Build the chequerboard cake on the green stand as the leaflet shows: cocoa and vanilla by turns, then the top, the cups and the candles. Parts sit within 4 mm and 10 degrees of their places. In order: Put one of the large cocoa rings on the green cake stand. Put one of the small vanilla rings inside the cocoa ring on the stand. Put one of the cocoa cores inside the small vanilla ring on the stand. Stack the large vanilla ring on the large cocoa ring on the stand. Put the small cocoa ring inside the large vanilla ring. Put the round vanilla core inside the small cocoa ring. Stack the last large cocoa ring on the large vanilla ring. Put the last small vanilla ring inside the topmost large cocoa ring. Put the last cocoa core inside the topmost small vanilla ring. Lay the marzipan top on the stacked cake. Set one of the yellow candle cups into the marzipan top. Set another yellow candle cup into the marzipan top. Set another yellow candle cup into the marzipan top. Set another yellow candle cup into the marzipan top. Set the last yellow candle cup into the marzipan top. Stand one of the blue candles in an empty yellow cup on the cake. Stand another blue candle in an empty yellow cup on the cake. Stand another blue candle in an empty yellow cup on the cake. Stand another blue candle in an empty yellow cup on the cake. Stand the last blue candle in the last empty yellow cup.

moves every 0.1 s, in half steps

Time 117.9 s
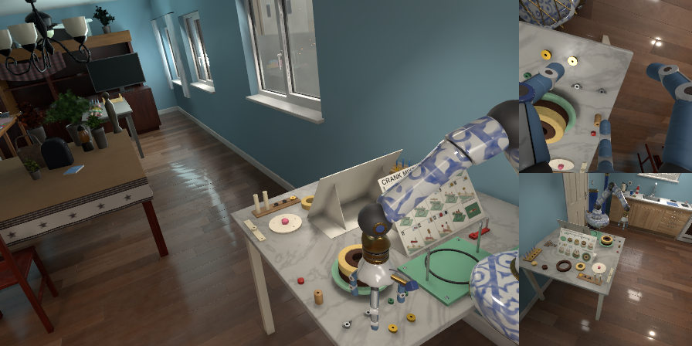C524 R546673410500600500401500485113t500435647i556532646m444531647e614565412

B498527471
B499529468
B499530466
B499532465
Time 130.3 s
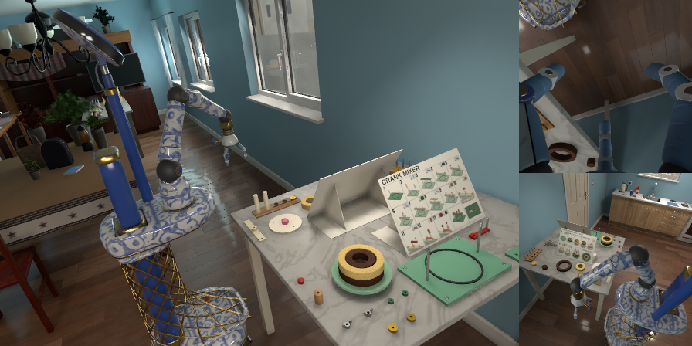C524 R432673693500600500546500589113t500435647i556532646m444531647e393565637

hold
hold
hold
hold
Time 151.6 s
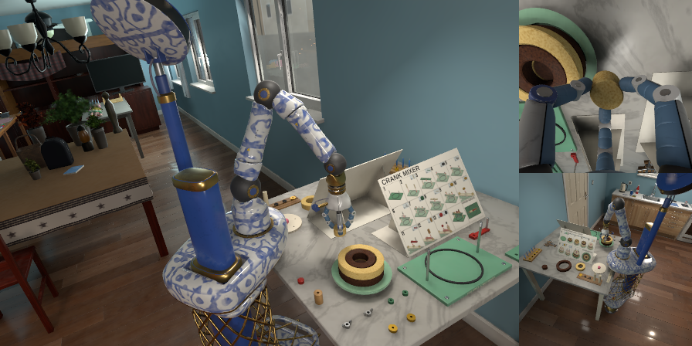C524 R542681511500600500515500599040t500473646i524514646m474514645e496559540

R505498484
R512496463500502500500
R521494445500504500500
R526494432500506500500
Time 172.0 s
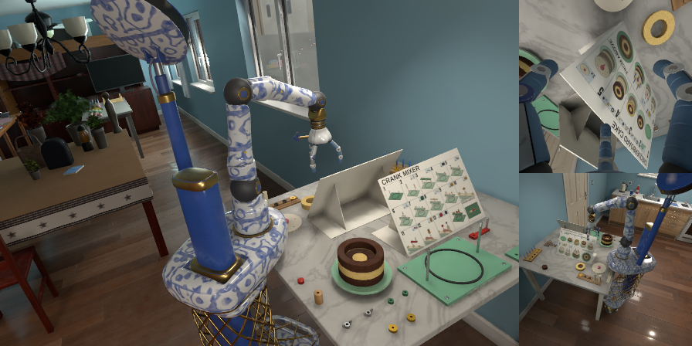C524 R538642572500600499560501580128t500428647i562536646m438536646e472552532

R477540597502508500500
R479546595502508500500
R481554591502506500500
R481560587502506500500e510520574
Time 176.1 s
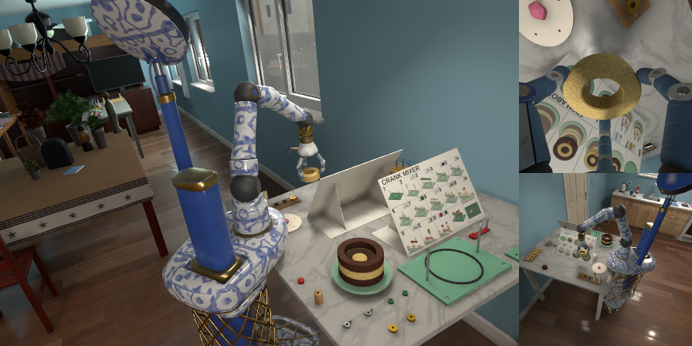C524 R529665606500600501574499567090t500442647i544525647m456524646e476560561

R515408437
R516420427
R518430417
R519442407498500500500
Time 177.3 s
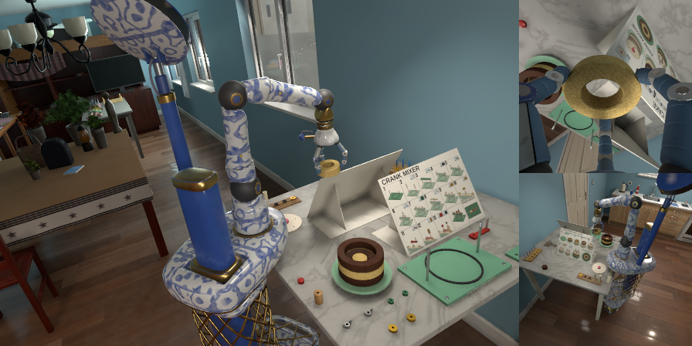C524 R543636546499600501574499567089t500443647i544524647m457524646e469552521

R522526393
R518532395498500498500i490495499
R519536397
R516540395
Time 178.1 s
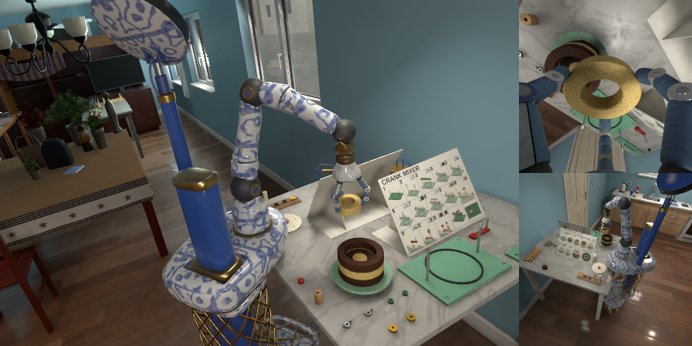C524 R551653503500600501574499567088t500443647i544524647m458524646e487555537

R513566407
R510572421
R509578437i490494499
R506574456
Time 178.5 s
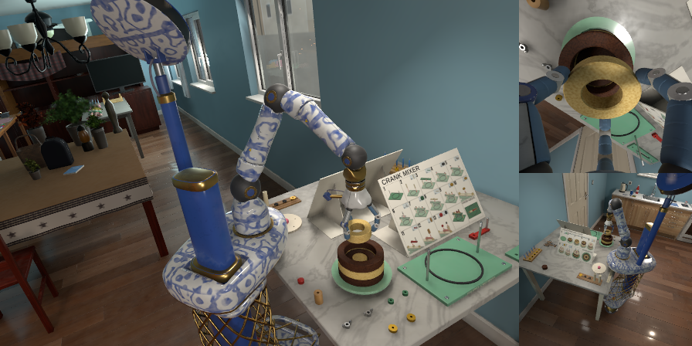C524 R553669486500600501574499567088t500443647i544524647m458524646e506563535

R503558476
R500536492m508497499
R500516498
R500504498
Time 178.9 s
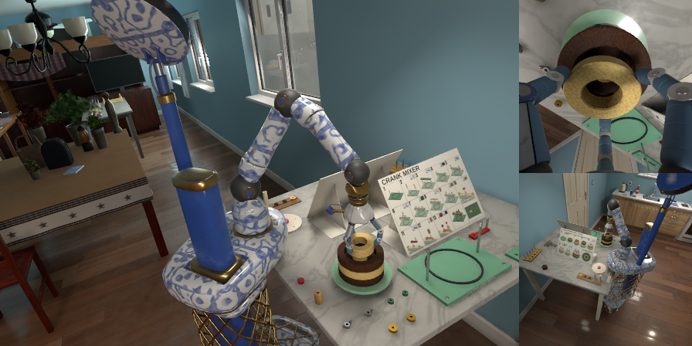C524 R554677483500600501574499567088t500443647i544524647m458524646e512567533

hold
hold
R500502504
R500508508
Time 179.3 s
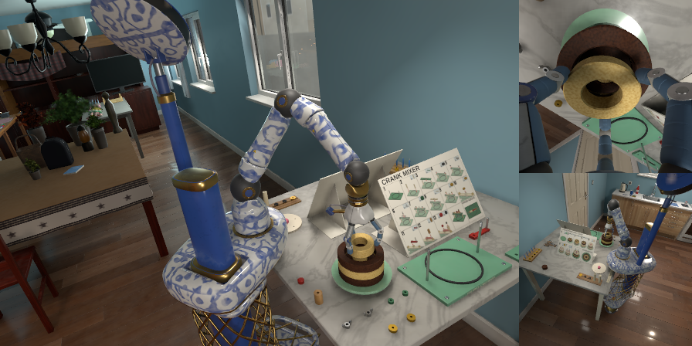C524 R554678483500600500574499567088t500443647i544524647m458524646e512567533

R500514506
R500520502
R500522500
R500520500
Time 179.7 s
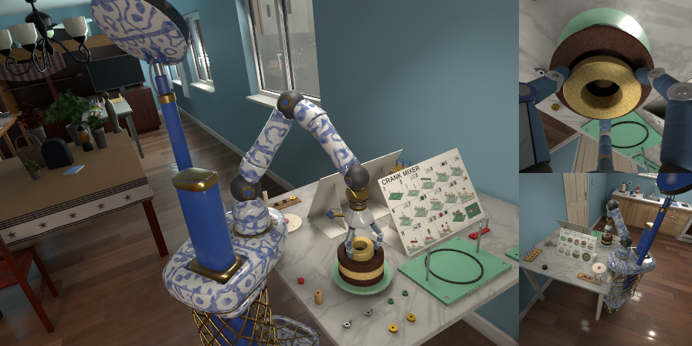C524 R554682484500600500574500567088t500443647i544524647m458524646e514568533

R500512500
R500508500
hold
hold
hold
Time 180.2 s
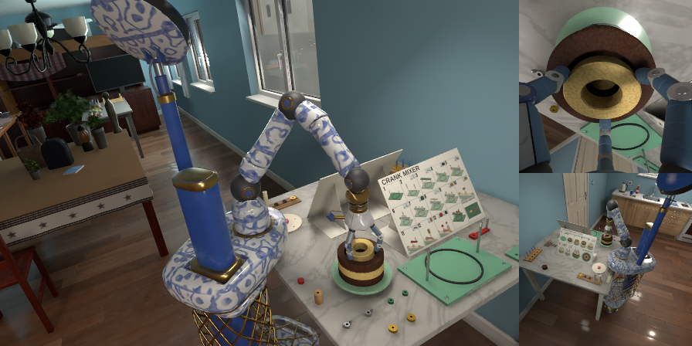C524 R554684484500600501574499567088t500443647i543524647m458524646e515569532

Rt500503500i495497500m504498500
Rt500499500i500500501m500500501
R500498500i501500500m499501500
Rt500498500i501501500m499501500
Rt500498500i502501499m498501499
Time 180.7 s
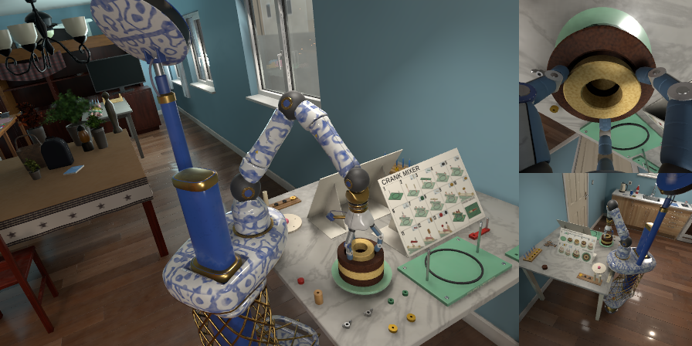C524 R554684484500600501574499567091t500441647i545524647m456525647e515569532

Rt500497500i502502500m498501500
Rt500493500i510506500m490506500
Rt500493500i510507500m489507500
Rt500497500i509506500
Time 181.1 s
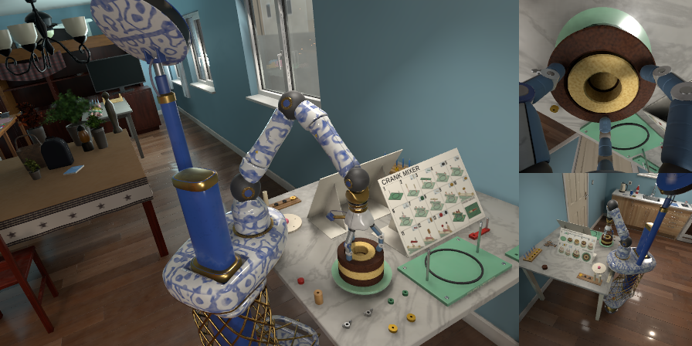C524 R554684484500600500574499567107t500435647i552529647m449529647e515569532

Rt500501500
Ri501501500
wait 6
R500498500
R500490500
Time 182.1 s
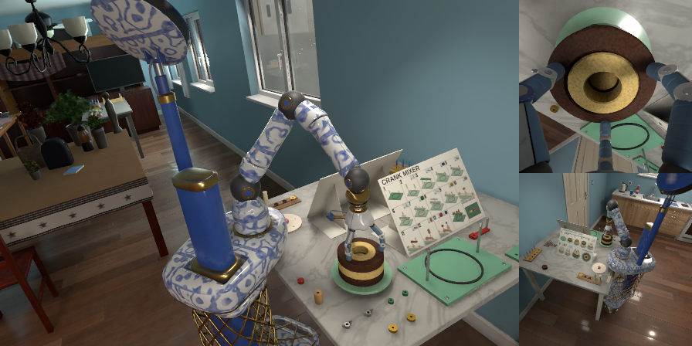C524 R554684484500600500574499567113t500436647i556532647m444532646e515569532

R500474500
R495460512e475482517
R484454533
R475456557
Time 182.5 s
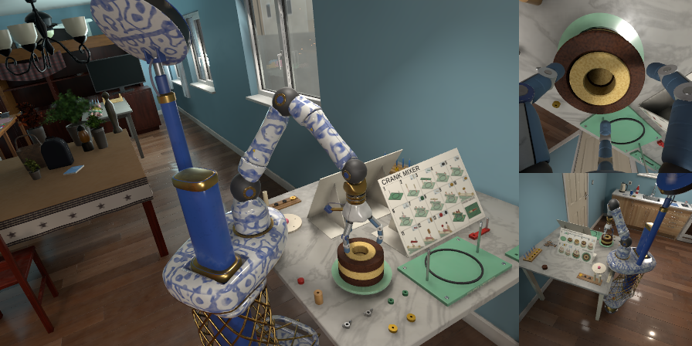C524 R552676487501600500574499567113t500436647i556532647m444532646e509565535

R468460574
R464464582500500502500
R466468580
R471474566500500502500
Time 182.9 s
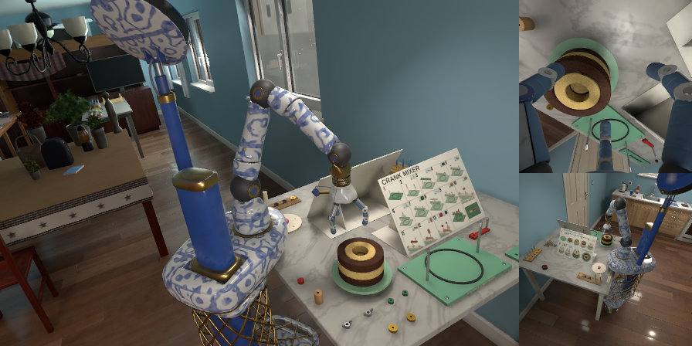C524 R545668503501600500574499567113t500436647i556532647m444532646e490556539

R476482547e448484495
R486488529e470492496
R495494514
hold
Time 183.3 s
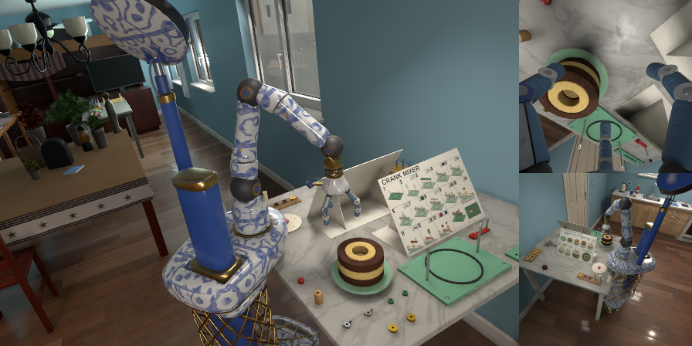C524 R541665510500600500574500567113t500436647i556532647m444532646e482554537

R500500500
hold
B500501499
B499504496
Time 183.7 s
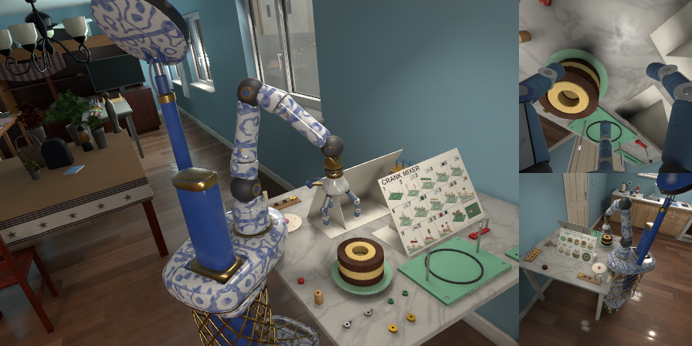C524 R541665510500600500574500567113t500436647i556532647m444532646e482554537

B497509492
B495515487
B494520483
B493525479
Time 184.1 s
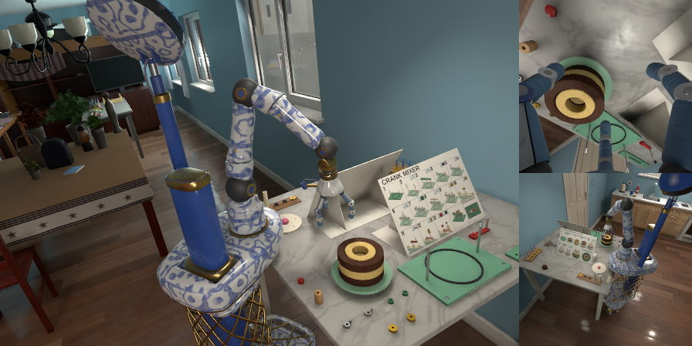C524 R535665509500600500576500564113t500436647i556532647m444532646e477554538

B492529475
B490534472
B489537469
B489540466
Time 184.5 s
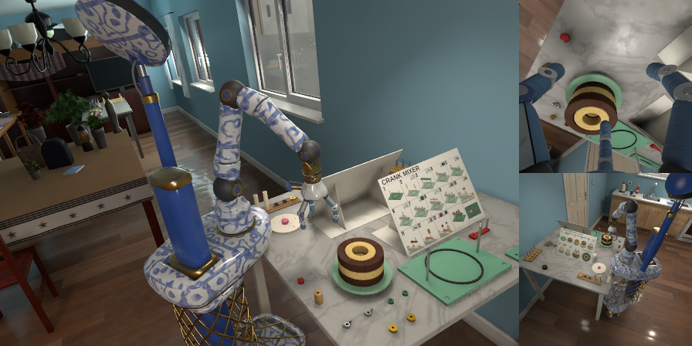C524 R520665507500600500582500558113t500436647i556532647m444532646e465554541

B489543464
B488545462
B487546461
B487547461
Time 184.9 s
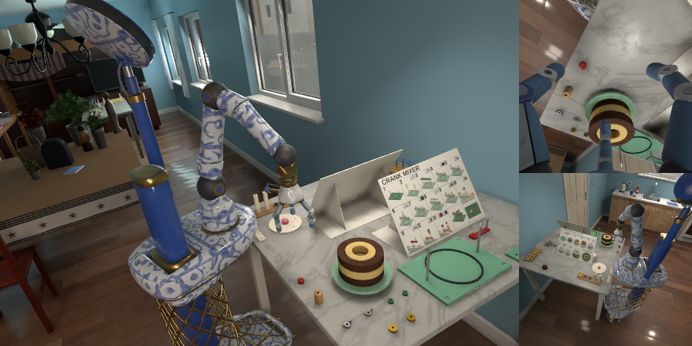C524 R500665506500600500588500548113t500436647i556532647m444532646e449554546

B487548460
B487547460
B487546461
B488544463
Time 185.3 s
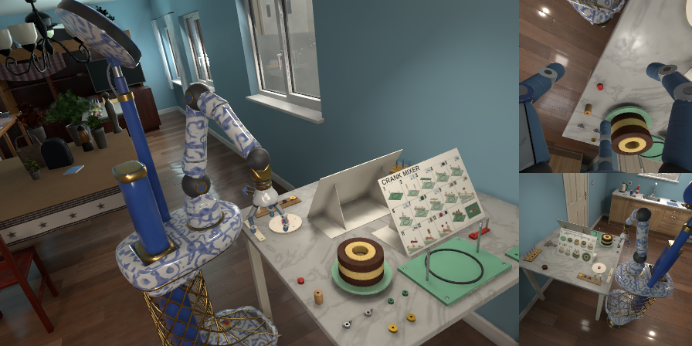C524 R479665508500600500593500537113t500436647i556532647m444532646e433554554

B489542464
B489540466
B489537469
B491533473
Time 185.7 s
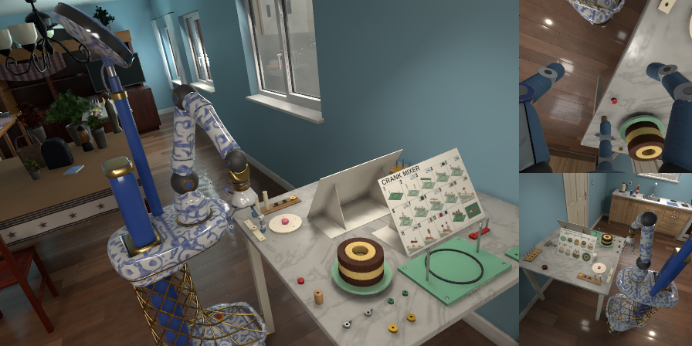C524 R461665512500600500596500528113t500436647i556532647m444532646e420554562

B492529476
B493524479
B494519484
B496514488
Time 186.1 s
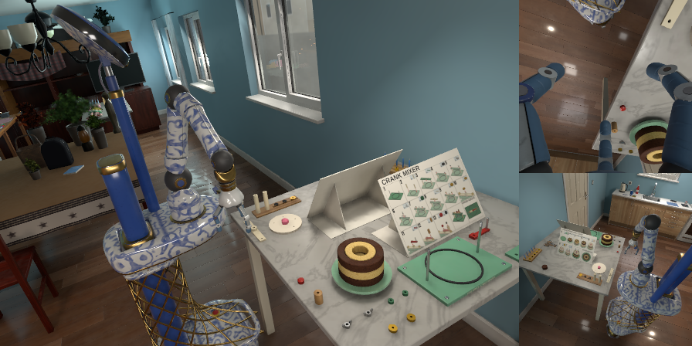C524 R450665515500600500598500522113t500436647i556532647m444532646e412554568

B497509492
hold
hold
hold
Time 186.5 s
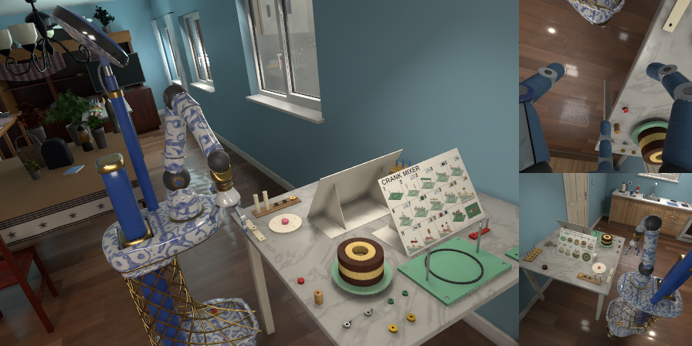C524 R448665515500600500598500520113t500436647i556532647m444532646e411554569

hold
hold
hold
hold
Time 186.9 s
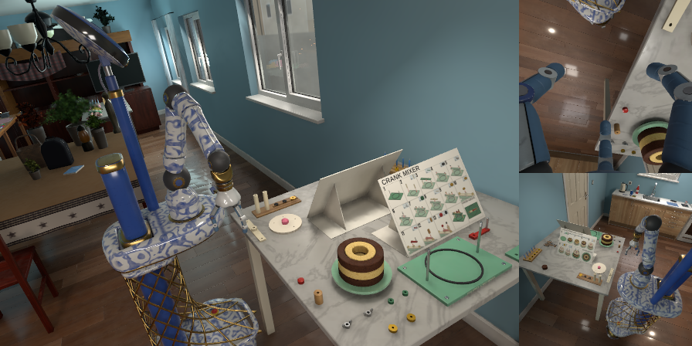C524 R448665515500600500598500520113t500436647i556532647m444532646e411554569

B500502497
B500506492
B500510485
B500515478
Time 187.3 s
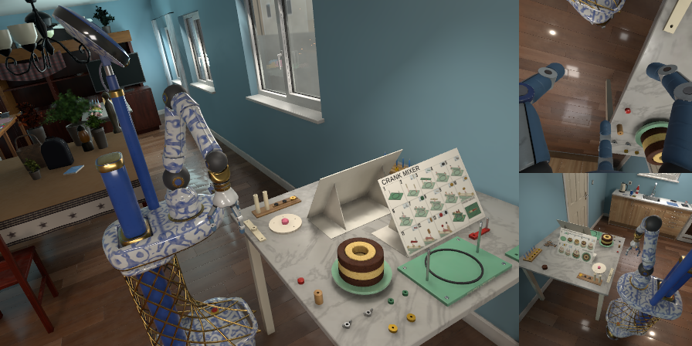C524 R445665516500600500599500517113t500436647i556532647m444532646e410554570

B500519472
B501523466
B501528460
B501532455
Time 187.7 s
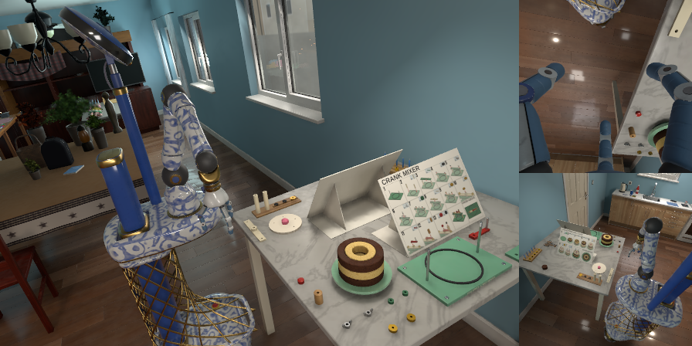C524 R435665519500600500600500506113t500436647i556532647m444532646e406554576

B501535449
B502538444
B502542439
B502545436
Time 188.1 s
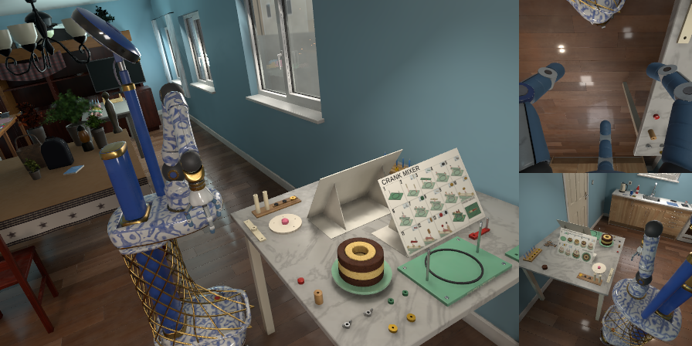C524 R420665525500600500599500488113t500436647i556532647m444532646e402554586

B502548431
B503550427
B503552424
B504553422
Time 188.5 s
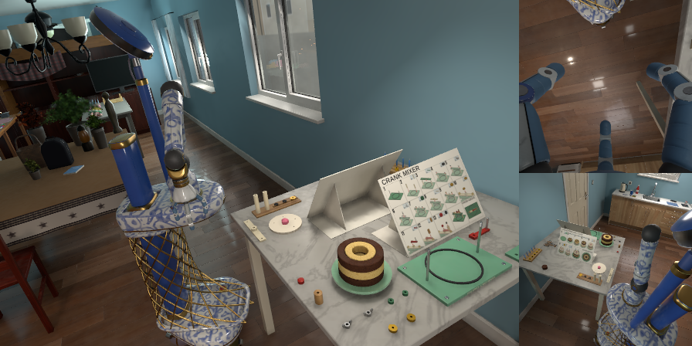C524 R403665537500600500594500467113t500436647i556532647m444532646e399554600

B504554421
B504556419
B503557418
B503557417
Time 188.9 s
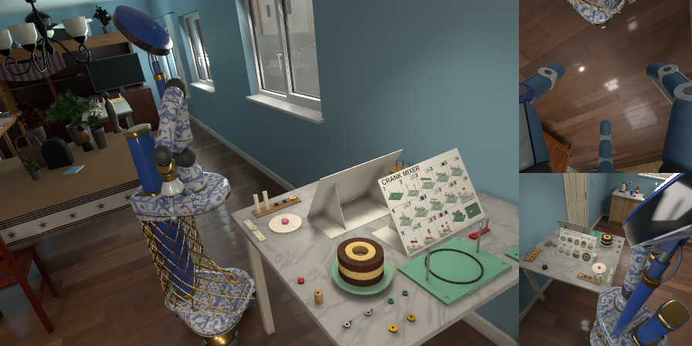C524 R387665555500600500583500445113t500436647i556532647m444532646e399554616

B504557418
B504556419
B504556418
B504554422
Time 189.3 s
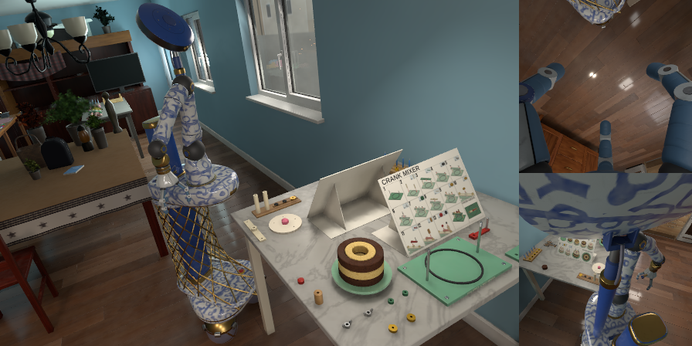C524 R377665575500600500567500426113t500436647i556532647m444532646e404554632

B503553423
B503551426
B503548430
B502546433
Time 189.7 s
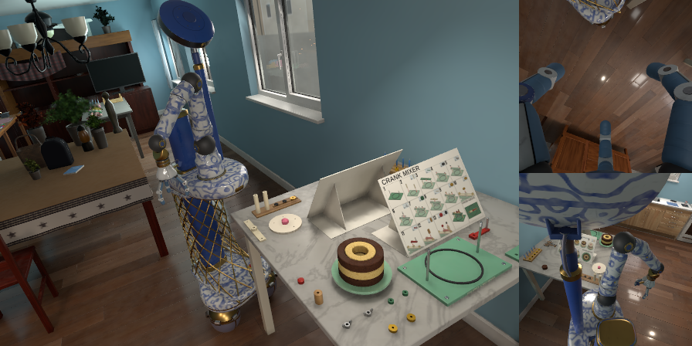C524 R372665595500600500549500413113t500436647i556532647m444532646e411554645

B502543438
B502540442
B502537446
B501533452
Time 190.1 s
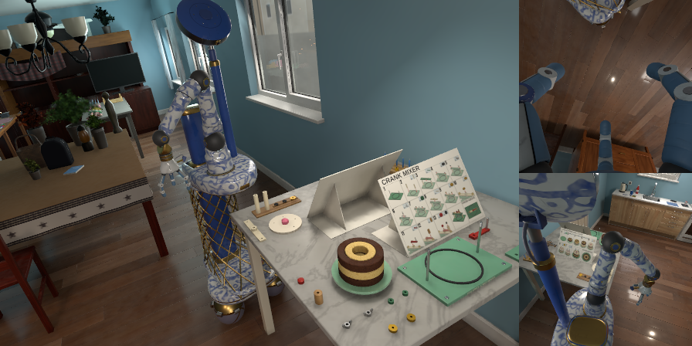C524 R372665611500600500533500406113t500436647i556532647m444532646e418554654

B501529457
B501525463
B500521469
B500517476
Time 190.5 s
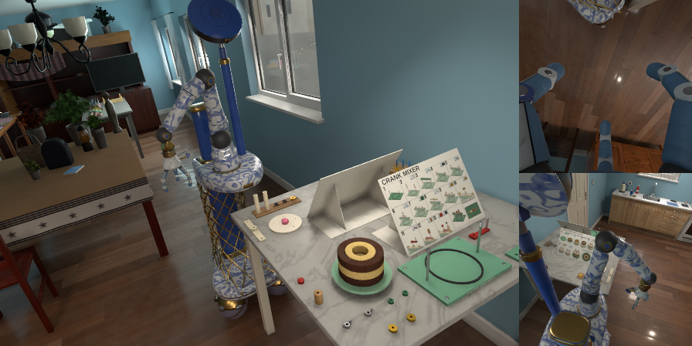C524 R372665620500600500523500403113t500436647i556532647m444532646e424554659

B500513483
B500508488
hold
hold
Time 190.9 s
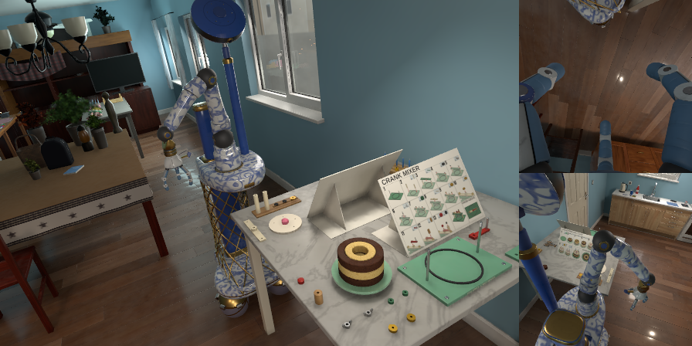C524 R373665623500600500520500402113t500436647i556532647m444532646e426554660

hold
hold
hold
hold
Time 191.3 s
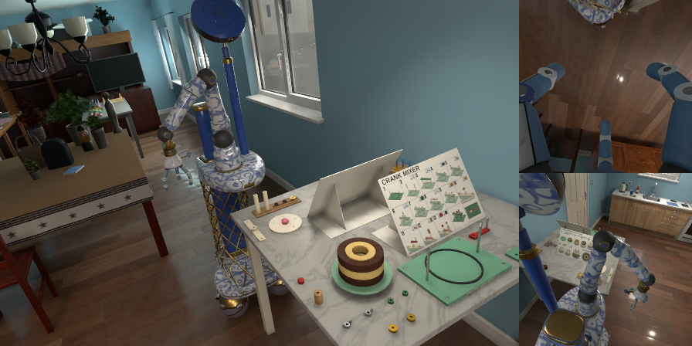C524 R373665623500600500521500402113t500436647i556532647m444532646e426554660

R522498499t500505500i496498500m505497500
R548496495t500511500i491495500m510495500
R572494494t500511500i490495500m511494500
R590496491t500508500i491495500m505497500
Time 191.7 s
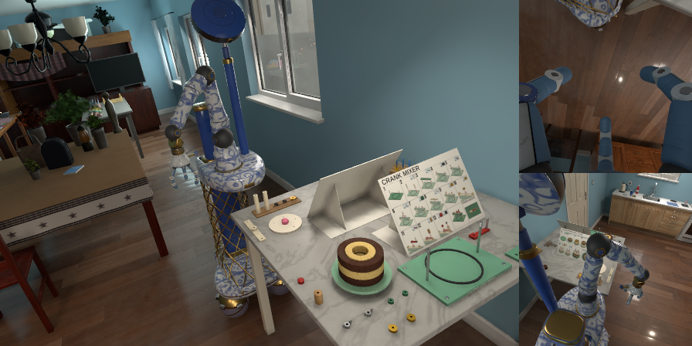C524 R384665622499600500521500402092t500446647i547527647m454527646e423552672

R600496491t500504500i496498500m505497500
R604494490500502498500t500503500i497498500
R610494490t500496500i495497500m506496500
R608494490t500497500i498499500m501499500
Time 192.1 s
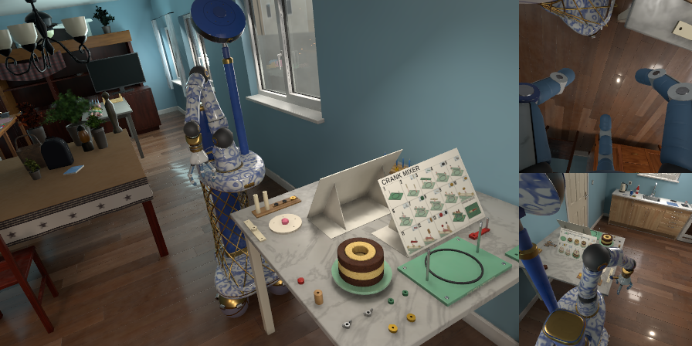C524 R407664620499600500520500402085t500447647i542525647m458524646e413552685

R608496494t500502500
R610498496t500506500i497498500m503498500
R610500502t500501500i501500500m499501500
R608502506t500501500
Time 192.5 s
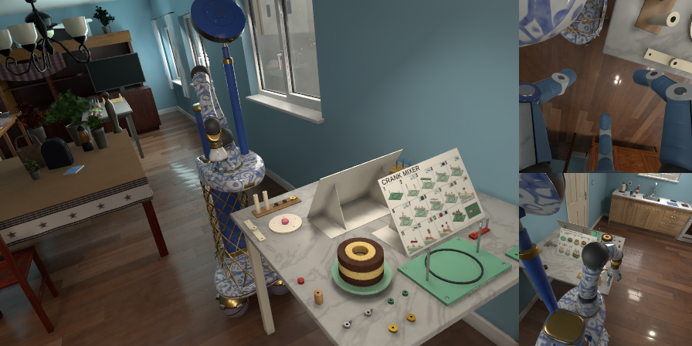C524 R430663620498600500520500402081t500450647i541524647m459524646e415552684

R609506510
R609510512i501501500
R607512518
R605514522
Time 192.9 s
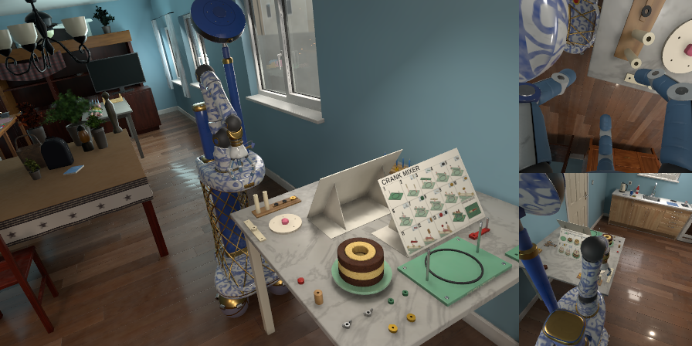C524 R453665624498600499520500402083t500450647i543525647m457525646e422551680

R604516527
R604518531
R602520535
R600522539502500496500
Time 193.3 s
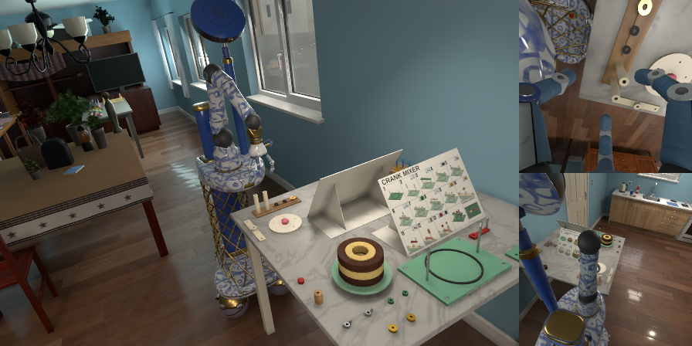C524 R475669631498600499520499402083t500450647i543525647m457525646e432552675

R598524541
R596526541
R598526541
R598524541
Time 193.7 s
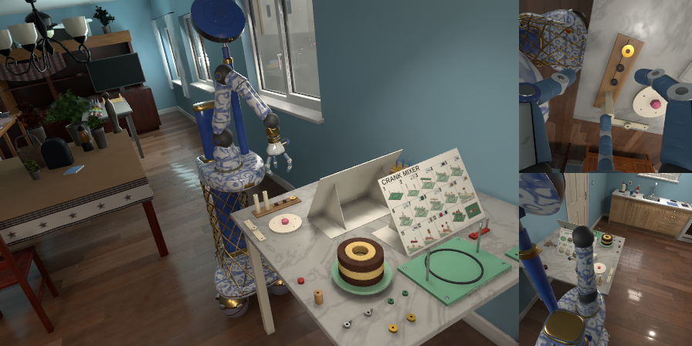C524 R496674640499600499520499402083t500450647i543525647m457525646e446554672

R598524543e572522498
R596524543504502498500e574526504
R596526541
R598526541
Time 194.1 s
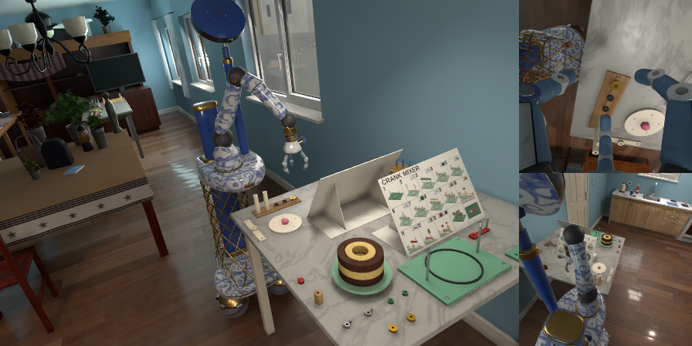C524 R517679650499600500520500402083t500450647i543525647m457525646e461559673

R598524541
R598524541
R598524541
R598524541
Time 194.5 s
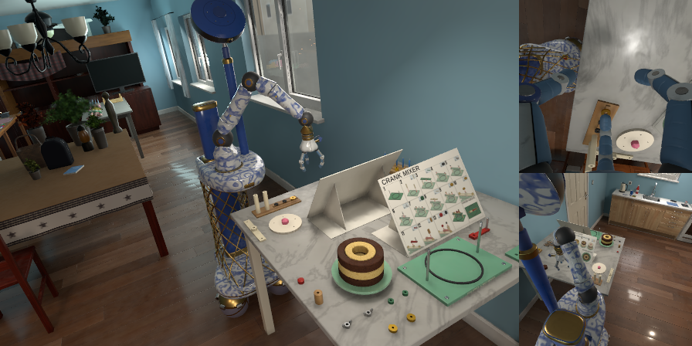C524 R538684659499600500520500402083t500450647i543525647m457525646e476568675

R596524541
R598524541
R596526539
R596526539
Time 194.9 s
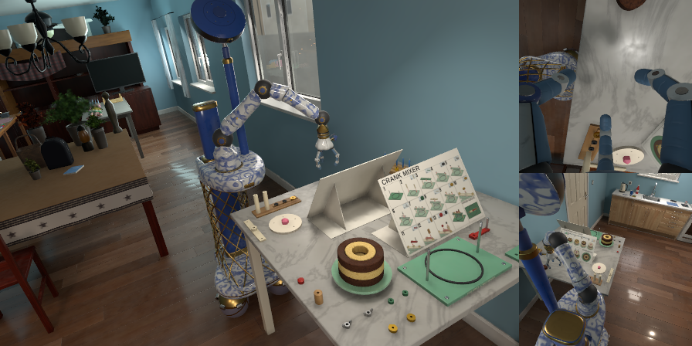C524 R559688669499600500520500402083t500450647i543525647m457525646e490580678

R596528539
R594530539
R588534535
R580536532
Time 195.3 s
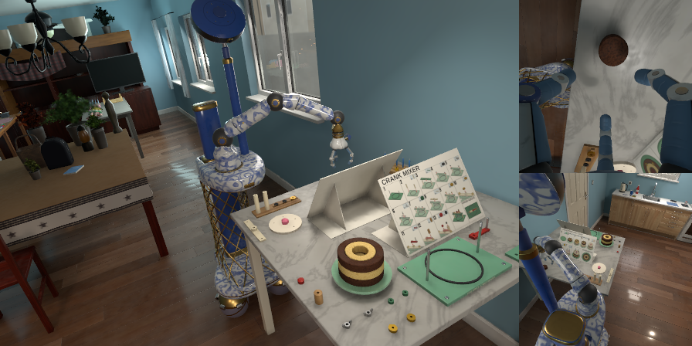C524 R579694678499600499520500402083t500450647i543525647m457525646e502599682

R557534523
R535532512
R516522503
hold
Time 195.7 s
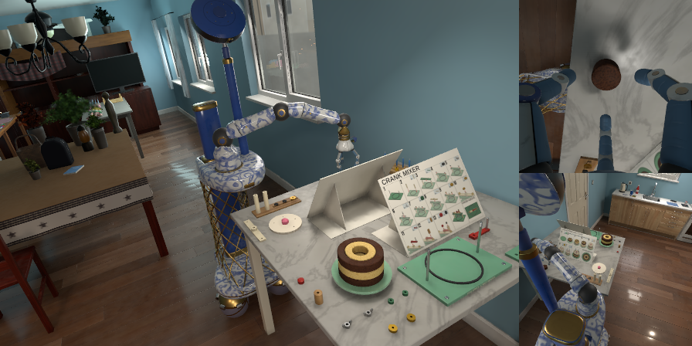C524 R585699681499600500520500402083t500450647i543525647m457525646e508613683

hold
hold
R502516502t500503500i498499500m502498500
R504532504t500508500i493496500m507496500
